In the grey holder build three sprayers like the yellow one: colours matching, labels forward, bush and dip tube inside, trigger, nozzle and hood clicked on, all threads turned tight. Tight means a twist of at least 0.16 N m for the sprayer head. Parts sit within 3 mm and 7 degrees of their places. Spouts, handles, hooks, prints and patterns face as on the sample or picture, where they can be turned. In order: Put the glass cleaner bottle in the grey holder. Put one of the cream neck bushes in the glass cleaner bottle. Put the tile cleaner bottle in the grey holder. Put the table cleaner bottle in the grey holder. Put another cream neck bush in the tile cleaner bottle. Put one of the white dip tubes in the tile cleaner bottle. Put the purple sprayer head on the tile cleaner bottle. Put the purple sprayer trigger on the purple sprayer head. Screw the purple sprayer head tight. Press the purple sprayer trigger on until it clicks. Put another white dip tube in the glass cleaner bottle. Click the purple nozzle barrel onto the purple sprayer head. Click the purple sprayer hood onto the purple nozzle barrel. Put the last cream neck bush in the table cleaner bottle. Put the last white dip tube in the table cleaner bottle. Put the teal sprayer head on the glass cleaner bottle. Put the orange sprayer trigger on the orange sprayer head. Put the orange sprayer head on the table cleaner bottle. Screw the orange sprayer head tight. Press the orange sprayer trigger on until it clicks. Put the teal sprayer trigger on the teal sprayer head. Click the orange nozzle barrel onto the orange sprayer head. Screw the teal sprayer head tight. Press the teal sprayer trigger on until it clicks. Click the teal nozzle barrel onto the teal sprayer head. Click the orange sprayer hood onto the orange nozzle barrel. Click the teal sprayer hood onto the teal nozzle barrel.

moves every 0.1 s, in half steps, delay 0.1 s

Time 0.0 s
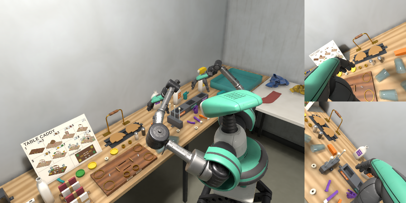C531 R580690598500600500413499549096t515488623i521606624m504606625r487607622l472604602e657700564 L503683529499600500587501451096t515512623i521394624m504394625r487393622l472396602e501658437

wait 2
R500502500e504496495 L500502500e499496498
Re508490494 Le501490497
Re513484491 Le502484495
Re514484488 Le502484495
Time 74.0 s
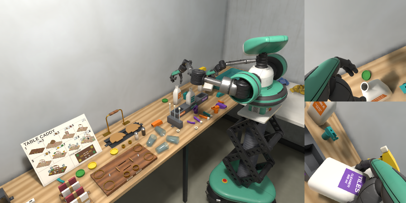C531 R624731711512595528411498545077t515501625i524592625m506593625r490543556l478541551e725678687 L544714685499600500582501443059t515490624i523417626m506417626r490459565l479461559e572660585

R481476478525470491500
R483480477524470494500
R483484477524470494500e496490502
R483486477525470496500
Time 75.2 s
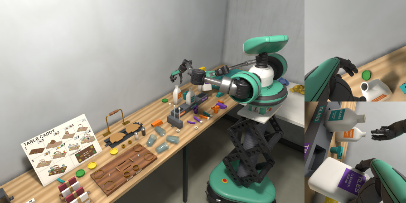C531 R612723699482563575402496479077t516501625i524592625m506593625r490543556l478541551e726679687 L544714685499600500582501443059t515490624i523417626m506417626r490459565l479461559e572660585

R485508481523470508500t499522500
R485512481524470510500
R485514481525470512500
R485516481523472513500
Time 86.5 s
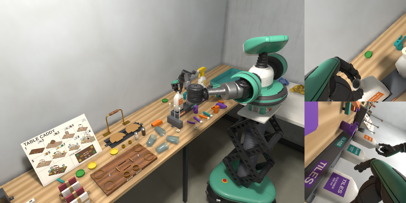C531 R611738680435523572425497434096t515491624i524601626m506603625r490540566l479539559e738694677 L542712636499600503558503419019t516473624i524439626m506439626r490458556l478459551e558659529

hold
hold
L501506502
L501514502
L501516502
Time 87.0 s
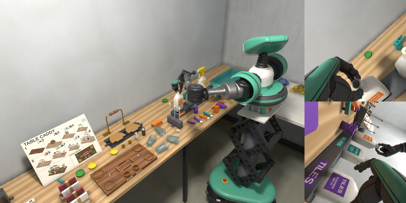C531 R611738680435523572425497434096t515491624i524601626m506603625r490540566l479539559e738694677 L542714636499600503558503419019t516473624i524439626m506439626r490458556l478459551e558659530

L500510500
hold
L502502499
hold
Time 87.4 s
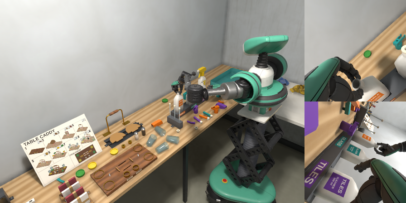C531 R611738680435523572425497434096t515491624i524601626m506603625r490540566l479539559e738694677 L542715636499600503558503419019t516473624i524439626m506439626r490458556l478459551e558660530

L500500500
L500500500
L500512500
L500528500t500480494i498511496m499510496r500499499
L500536500
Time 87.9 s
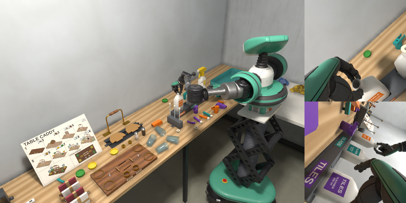C531 R611738680435523572425497434096t515491624i524601626m506603625r490540566l479539559e738694677 L542718636499600503558503419019t516473624i524439626m506439626r490457556l478459551e558661530

L500534500
L500528500
L500520500
L502510499e499496503
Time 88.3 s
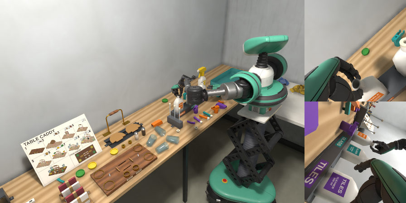C531 R611738680435523572425497434096t515491624i524601626m506603625r490540566l479539559e738694677 L542724637499600503558503419018t515473624i524439625m506439626r490457556l478459551e558663531

hold
hold
R500498500
R500500496499500498500t500504501i500500499m500497500 L499502498t500485496i499508497m500508497
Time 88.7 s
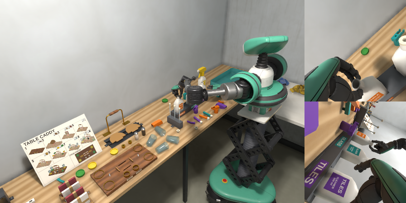C531 R611738680435523572425497434096t515491624i524601626m506603625r490540566l479539559e738695677 L542724637499600503558503419018t515473624i524439625m505439626r490457556l478459551e558662531

R492500481494502494500t500510501i500495500m500491500 Lt500495499i500503499m500503499
R482500462488504491500t500513500i500492499m500488500 Lt500501500i500499500m500499500
R469500435481504485500t500511500m500488500e450500518 Lt500501500
R463502413473504478500t500508499m500495500 L498500501t500501500i499498500m500498500
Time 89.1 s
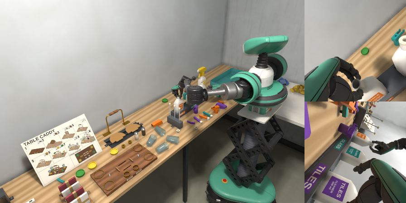C531 R609738674438531572424497436076t515502625i523593627m506593625r490540566l479539559e732695679 L542724636499600503558503419021t515475624i524438626m505438626r490457556l478459551e558662531

R457500398468506474500t500504500i500495499m500495500 L498484501t500502500i500498500m500498500
R454502393467506472500 L497466495t500505500i500492500m500492500r500501501l500501501
R453500391466506471500t500503500i500498500m500498500 L482454475500504500500t500510500i500487500m500487500r500501502l500501504
R453498391464506472500t500510500i500497501m500496500r500501498l500501499e384514492 L465454455498508501500i500488500m500487500r500502506l500501503
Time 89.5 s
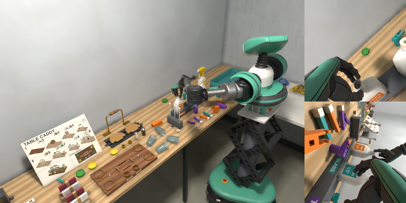C531 R600740653449556565421497439065t515507624i523588625m506587625r490540566l479539559e712698681 L542720636499600503558503418030t515478624i524433626m506433626r490458556l478459552e558660528

R453496391463506474500t500503500i500498500m500498500r500501500l500501500e385514480 L448464433498510501500t500504500r500501504l501501506
R451496392463508474500t500497500i500498500m500499500e390516468 L439476419498512501500r500501507
R451498392463508474500t500494500m500501500r500500501l500500501e396516458 L439488419500512500500l501501504
R452502394464506476500 L444496430500512500500m501500499r500501503
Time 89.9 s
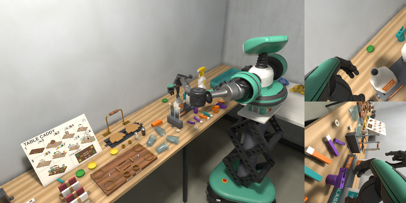C531 R590740627468582547417498445062t515509625i523586626m506585625r490541566l479540559e688701675 L529714619498600502551502414046t515484624i524423626m506422626r490459564l479461558e562660515

R453510396464506476500m500501500 L459500449497508499500r500500502
R454520398463506477500 L473500467497506499500
R454528402464508479500 L487500484
R456536406465508480500 L494500494
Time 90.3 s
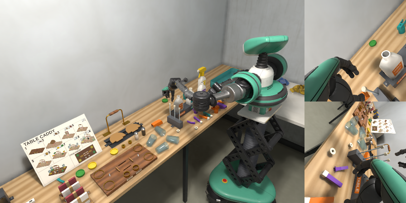C531 R580745604485596524414500450064t515507625i523586626m506586625r490541566l479539560e671706661 L523714611499600501546501411046t515484624i524423626m506423625r490460566l479461559e564661510

R459540411467506481500e452514435
R463542422471504484500e454494452
R472536444478504489500e463480472
R481526465484504495500e475480486
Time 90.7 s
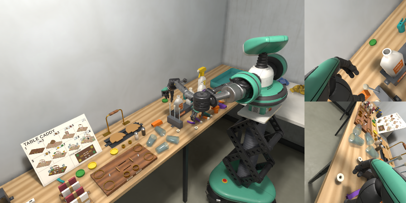C531 R574752588498600506412501452064t515507625i523586626m506586625r490541566l479539560e661705650 L522714611499600501546501411046t515484624i524423626m507423625r490460566l479461559e564661510

R491514484492502498500
hold
hold
hold
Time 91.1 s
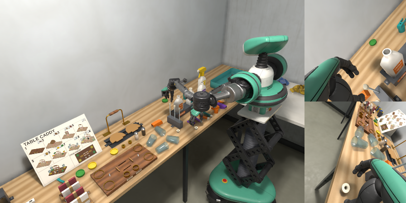C531 R572755584500600501412500453064t515507625i523586626m506586625r490541566l479539560e660704649 L522714611499600501546501411046t515484624i524423626m507423625r490460566l479461559e564661510

hold
hold
R501500502
hold
R501500502
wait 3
R499514498t500505500i500496500m500495500
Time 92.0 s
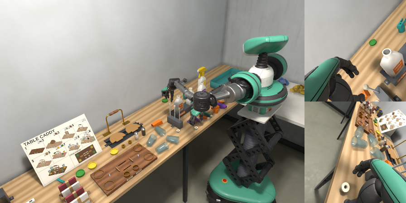C531 R572755585500600501412500453064t515507625i523586626m506586625r490541566l479539560e660704649 L522714611499600501546501411046t515484624i524423626m507423625r490460566l479461559e564661510

R496528497
R495538496498500501500i500495500m500495500
R496538497499500503500t500504500i500495500m500495500
R499534498t500504500i500495500m500495500
